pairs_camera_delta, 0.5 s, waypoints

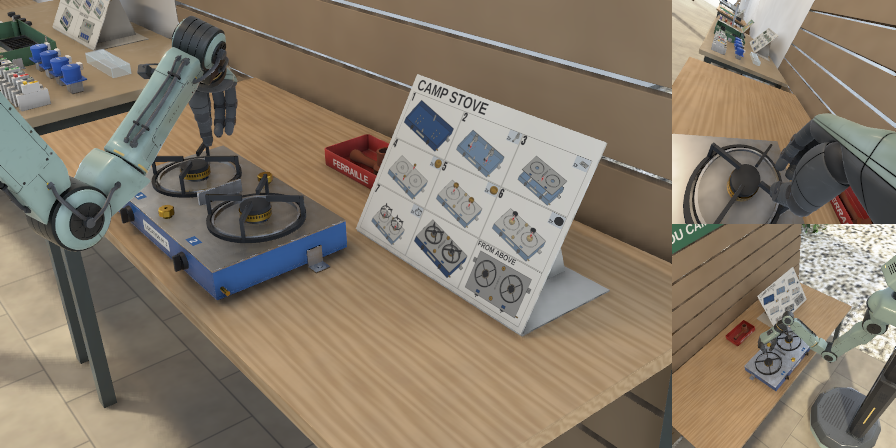R -241 -174 1574, -1 82 57, 3 -57 82, 16, tips 19 39 148, 27 75 150, 5 73 149, -16 73 145. Base. Camera 1558, -6 -88 -47

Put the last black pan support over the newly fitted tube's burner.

position x=-39 y=-34 z=-45 rotation rx=+4.8 ry=+17.9 rz=+4.3 grip=+31 thumb thumb_x=+0 thumb_y=-16 thumb_z=+1 index index_x=+0 index_y=+16 index_z=+0 middle middle_x=+1 middle_y=+17 middle_z=+0 ring ring_x=+0 ring_y=+18 ring_z=+0 | base forward=+0 left=+0 turn_left=+0.0
